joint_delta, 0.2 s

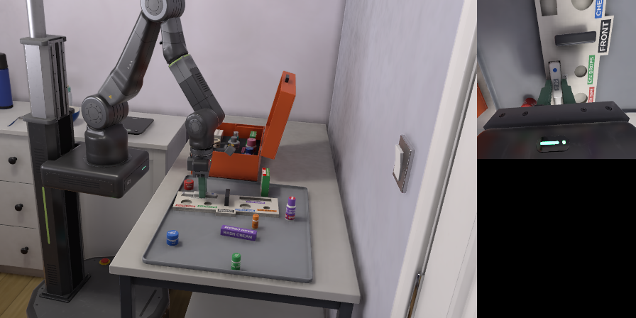R joints 13 39 103 2 34 -24, 458 -155 860, 5 1 -100, 17 -98 0, 19. Torso joints 457. Camera 800 -1412 1511, -17 91 -38, 98 21 6

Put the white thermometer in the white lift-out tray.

R501498504504492496497
